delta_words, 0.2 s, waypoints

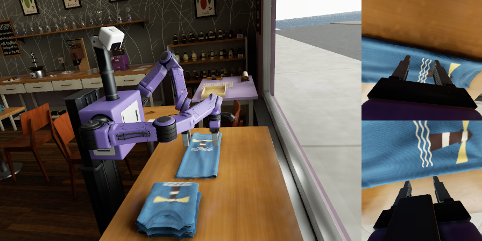R 120 572 1155, 0 100 0, 21 0 98, 58. L -31 572 1186, 0 100 0, 20 0 98, 58. Base. Camera 1444, -4 35 93, 99 11 0

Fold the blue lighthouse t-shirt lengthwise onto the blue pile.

R down 29 tipaway 0 L down 29 tipaway 0 B500500500
